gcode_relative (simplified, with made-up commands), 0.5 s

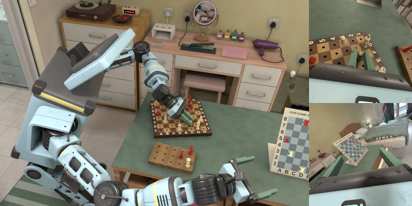R 787 -453 1168, 93 35 -8, 34 -93 -15, 110. L 632 26 976, 73 -34 -59, -42 -91 0, 20. Base. Camera 431 -981 1848, 1 80 -60, 100 0 2

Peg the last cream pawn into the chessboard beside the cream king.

T2 G91 G1 X0.2 Y0.1 Z25.1
